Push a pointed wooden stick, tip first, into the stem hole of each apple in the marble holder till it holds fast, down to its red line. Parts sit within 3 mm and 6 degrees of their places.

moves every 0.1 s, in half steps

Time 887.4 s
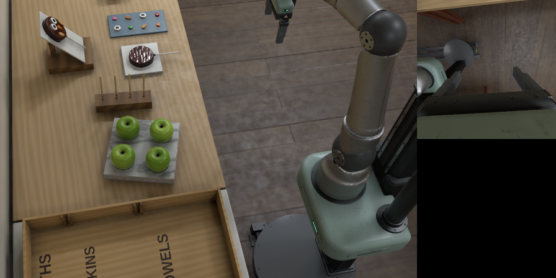C555 R559771543500600500479500598110e603698465

hold
R490502497
R475508494499502504488
R452516489500506506500
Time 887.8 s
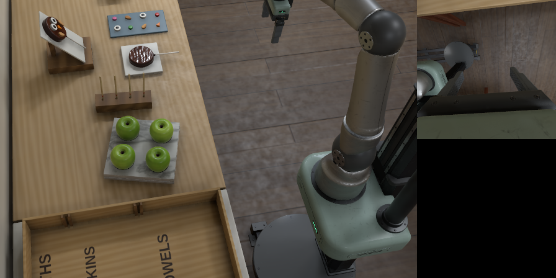C555 R555772542498600500481500598098e602698465

R431522483501508508487
R414526479499510511500
R407528477498512513488
R406530477499510515500
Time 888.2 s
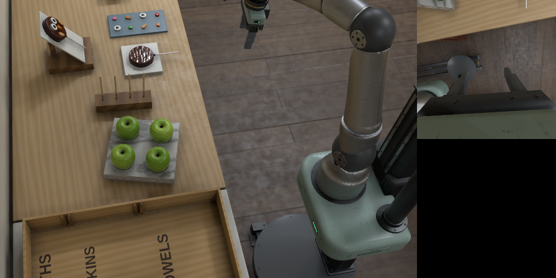C555 R539778538491600500488499599073e598699468

R406530477501510515488
R406528477500510513500
R403528476500510513488
R404528478501512515500
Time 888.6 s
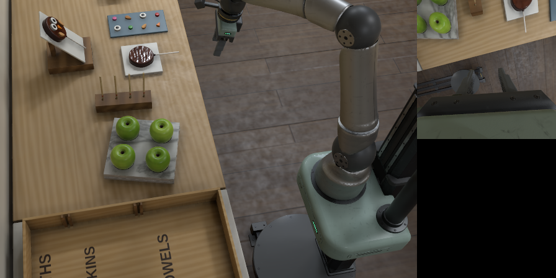C555 R517784533482598501495498600049e591701472

R403530476499512515487
R406530477499510515500
R406528477501510515488
R406528477500510513500
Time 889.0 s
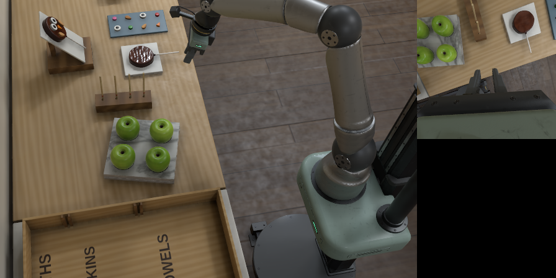C555 R493792527470595503505499600024e582705476

R404528478500510513500
R406528479500510513500
R413526479500510513500
R429520484499508511500
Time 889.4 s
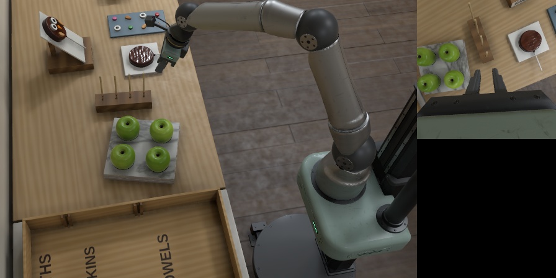C555 R473798522463593505513500599024e570710478

R452514489
R475508494
hold
R498500501
hold
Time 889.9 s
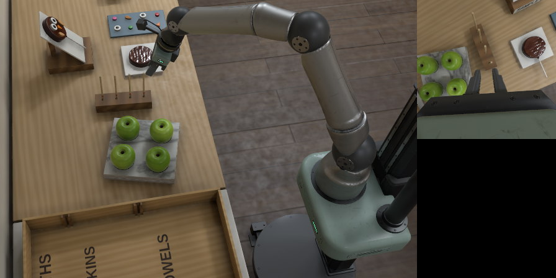C555 R468799521461592505514500599024e566713479

R500500500
R491504503
R476512510e482518517
R463528515
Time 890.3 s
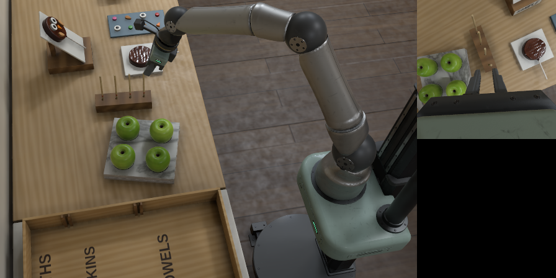C555 R465800522461592505514500599024e564715480

R459544516
R468560511
R487574505
R498568501
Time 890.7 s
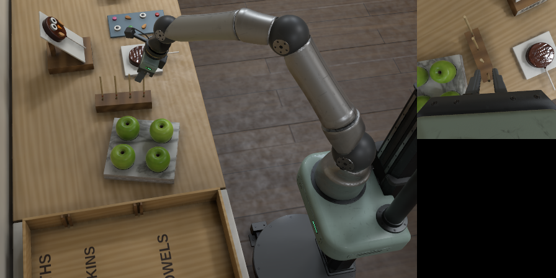C555 R459811525462592505514500599024e556722485

R500552500
R500532500
hold
hold
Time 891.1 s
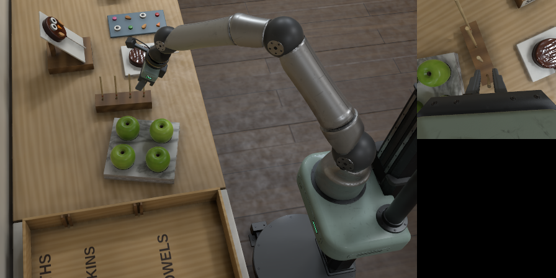C555 R459821525461592505514500599024e554725487

R500498500500500500476
R500500500
hold
hold
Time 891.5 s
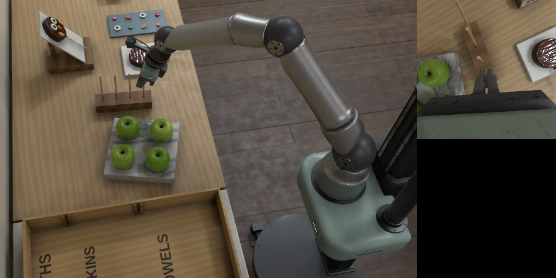C555 R459821525461592505514500599004e554725486

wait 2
R500484500
R500466500
R502446499
R501434497
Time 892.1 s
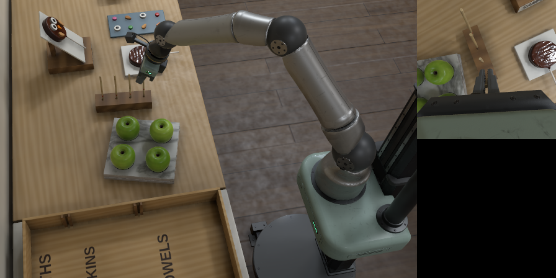C555 R459814525461592505514500599004e556722485

R497426484
R493428467
R488446439
R484470417
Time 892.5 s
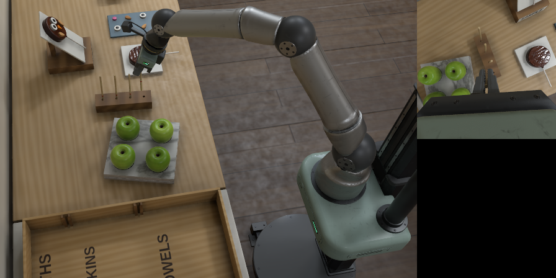C555 R458799517461592505514500599004e559717479

R482490405
R482498405
R482502403
R481504401499500498500
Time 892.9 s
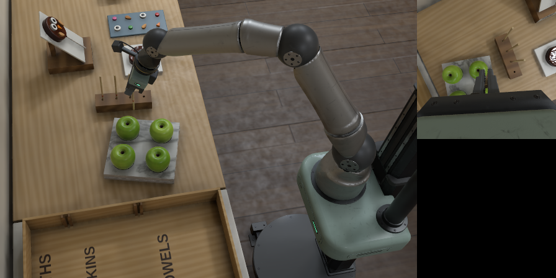C555 R453798495461592505514500599004e558714469

R483504402
R484504404
R483502408
R483502413
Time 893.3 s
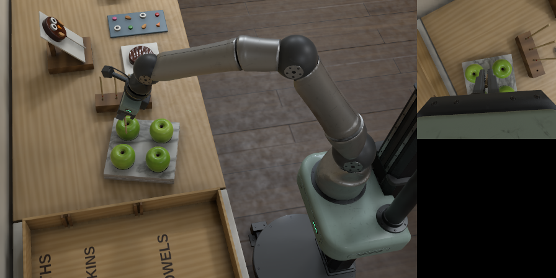C555 R450798477462592505514500599004e556714459

R486504435
R492502458
R497500480
hold
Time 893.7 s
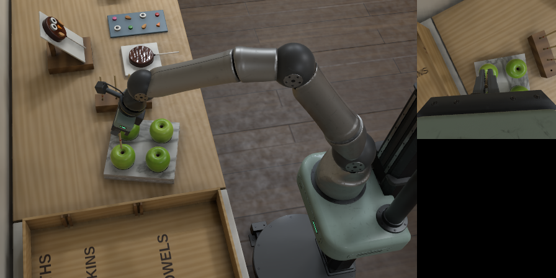C555 R447799464462592505514500599004e555715455

hold
hold
R501514502
R499530504
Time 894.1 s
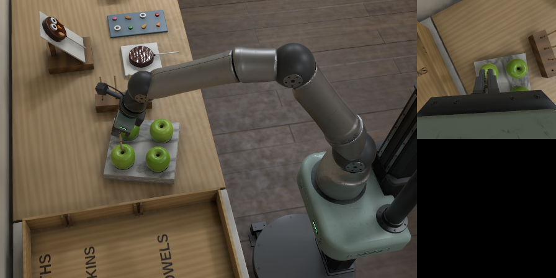C555 R448800464462592505514500599004e555715455

R499542504
R501544502
R501542502
R500538500
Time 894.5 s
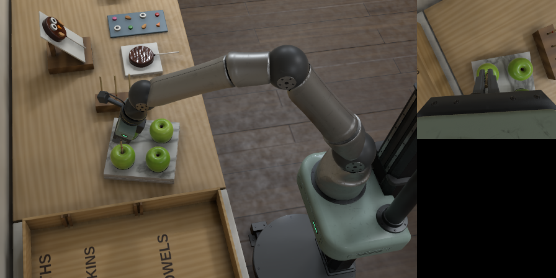C555 R448810464462592505514500599004e552717455

R500536500
R500538500
R500544500
R500540500
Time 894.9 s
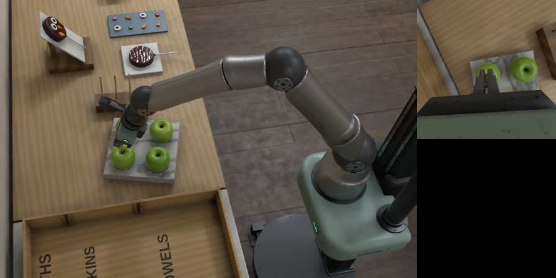C555 R448815464462592505514500599004e550719455

R500530500
R500524500501500497500
hold
hold
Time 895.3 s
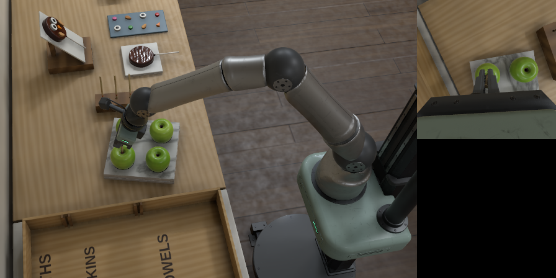C555 R448815464461592506514500599004e550719455

R500514500
R500506500
R500496500500500500500
R500488500
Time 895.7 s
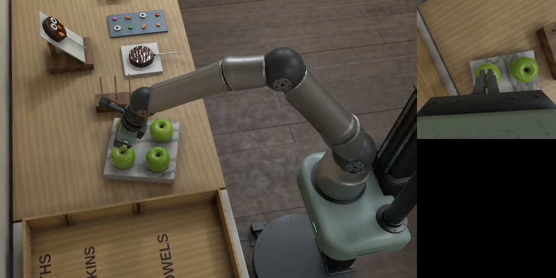C555 R448815464462592505514500599004e550719455

R500488500
R500492500
hold
R500498500
hold
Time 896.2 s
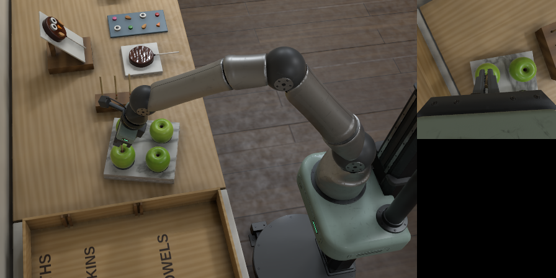C555 R448814464462592505514500599004e550718455

hold
R500506500
R500512500
hold
R502500499501500502519
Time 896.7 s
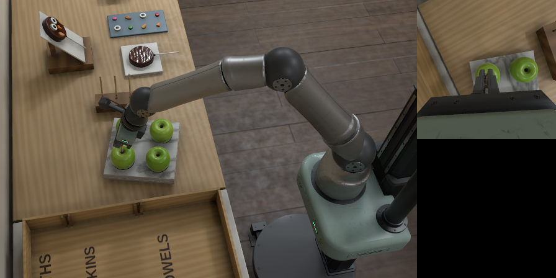C555 R448815464462592505514500599004e550719455

R500500500
hold
R500502500
hold
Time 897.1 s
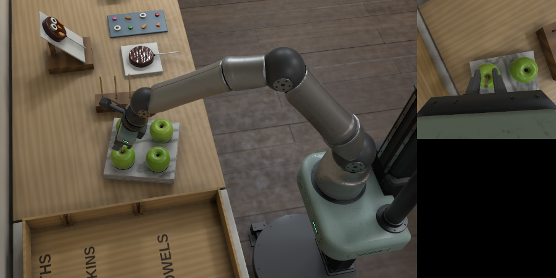C555 R448815464461592506514500599023e550719455

hold
hold
R500484500
R500464500
R500442500
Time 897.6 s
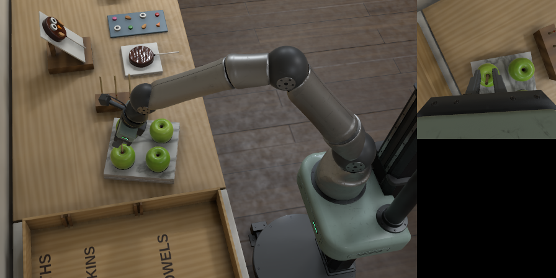C555 R448810464461592506514500599023e552717455

R501428502
R500432513
R499448528
R500470557
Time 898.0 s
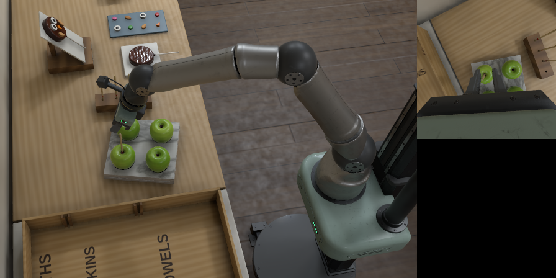C555 R448797467461592506514500599023e556714456

R501486584
R499496597
R500502599
R500502599
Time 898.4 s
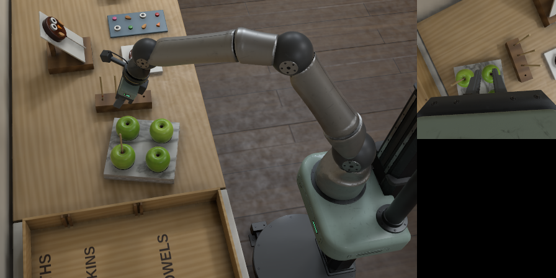C555 R448796490461592506514500599023e555716465

R501502601
R500504599
R502506599
R501512595
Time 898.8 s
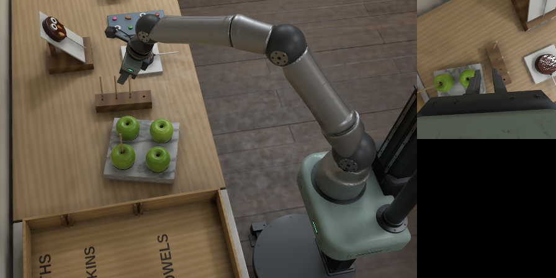C555 R448797510461592505514500599023e553720475

R501518584
R500524557
R499526528
R499518509
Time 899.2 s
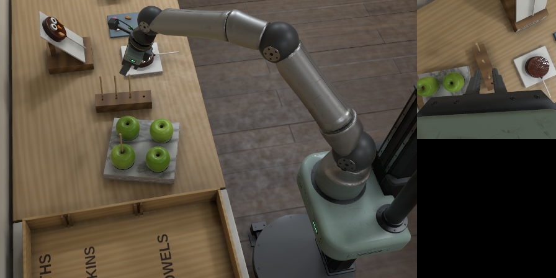C555 R448802523461592505514500599023e551725482

hold
hold
hold
R501518497
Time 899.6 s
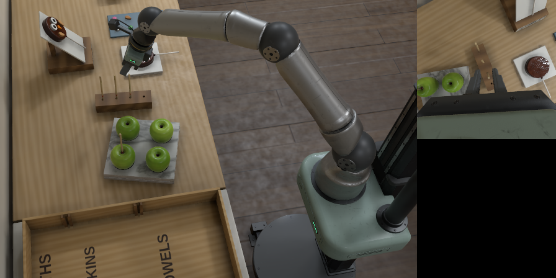C555 R448803523461592506514500599023e551726483

R503538497
R501562497
R500572500e487520517
R500562500
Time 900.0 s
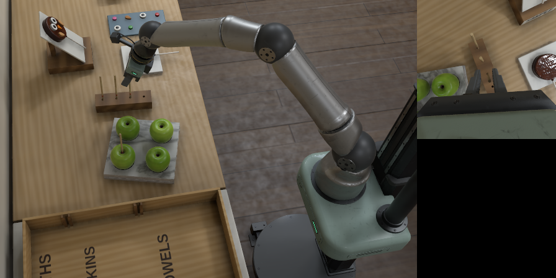C555 R449816523461592506514500599023e549728485

R500544500
R500522500
hold
hold
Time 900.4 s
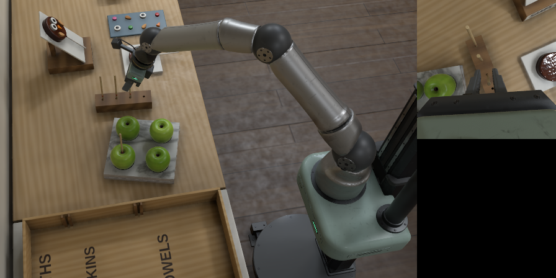C555 R449821523461592506514500599023e547730486

R499500498500500500476
hold
R500500500
hold
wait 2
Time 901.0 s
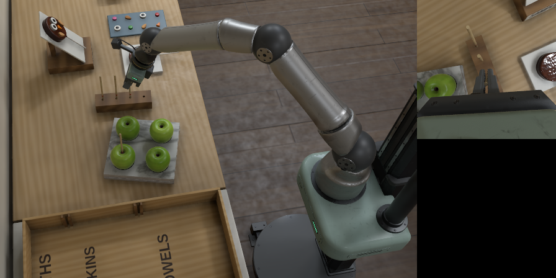C555 R449821523461592506514500599004e547730486

R500484500
R500464500
R500442500
R501428497
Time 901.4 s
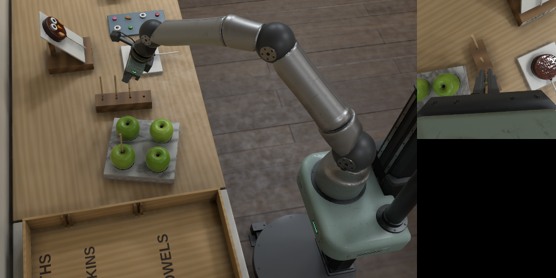C555 R449813523461592506514500599004e549728485

R509424482
R515428463
R525450437499500498500
R533474417
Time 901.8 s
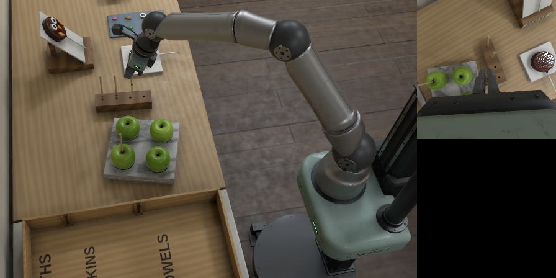C555 R452798515461592506514500599004e555720478

R538490407
R540500406499498498500
R540504406499498496500
R539504404
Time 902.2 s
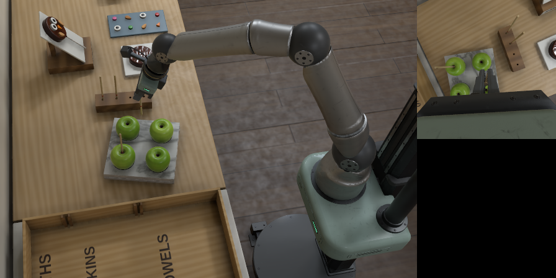C555 R462798491462592505513500599004e564711467

R539502404
R540502406499500498500
R537504409
R535504416499500498500
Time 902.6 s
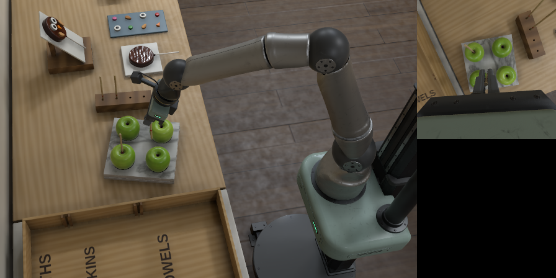C555 R470798470463593505513500599004e572705458

R527502436
R517500458
R508502480
hold
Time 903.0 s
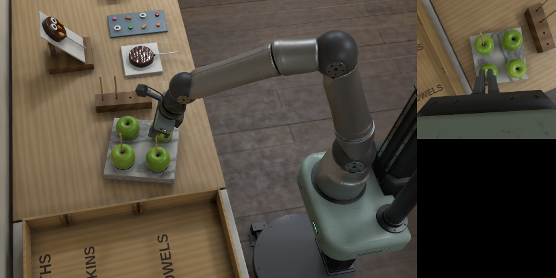C555 R473799462463593505513500599004e576703454

hold
hold
R503512501501500497500
R503524503501500496500
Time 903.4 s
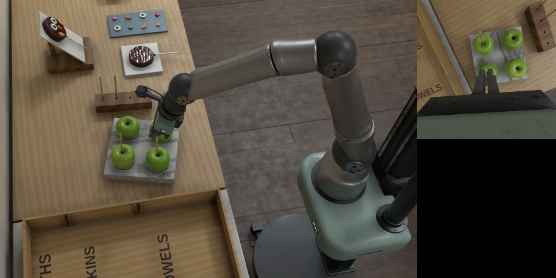C555 R474800463464593505513499599004e575704454

R503534501
R503540501
R500542500
R500542500
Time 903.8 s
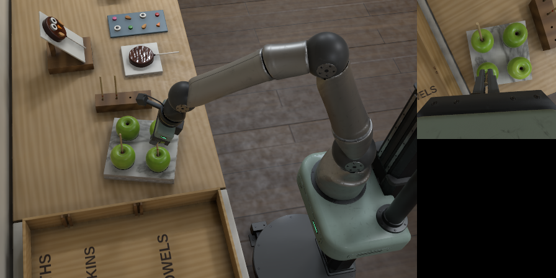C555 R474809463465593505513500599005e571705454

R500540500
R503538501
R503542501
R501540502
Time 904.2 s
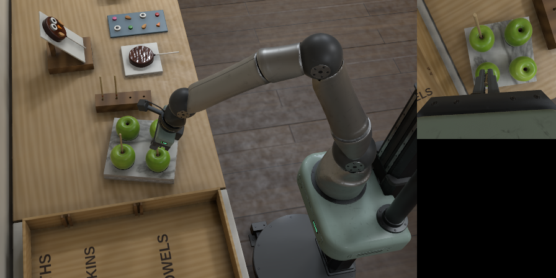C555 R474815463464593505513500599004e568707455

R500530500
hold
hold
R503514501
R501504502
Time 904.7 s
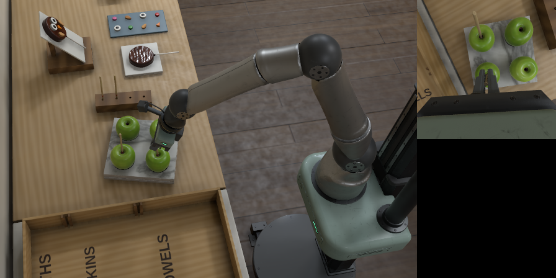C555 R474815463464593505513500599004e568707455

R500496500
R500488500500500500500
R500486500
hold
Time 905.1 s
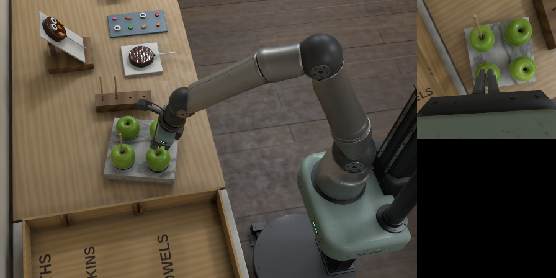C555 R474814463464593505513500599004e569707455

hold
hold
R500506500
R500512500
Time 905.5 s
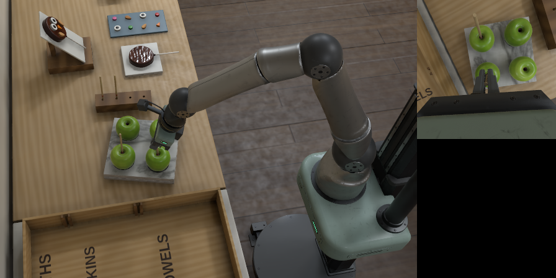C555 R474814463464593505513500599004e568707455

R500508500
R500500500500500500519
R500500500
hold
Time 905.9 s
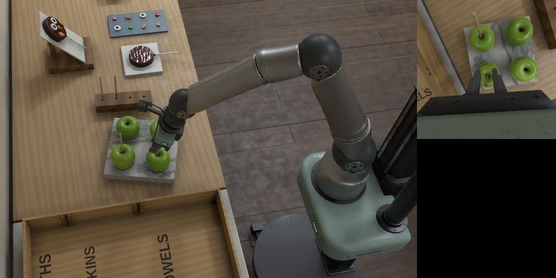C555 R474815463464593505513500599023e568707455

hold
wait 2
R500482500
R500460500
R500436500
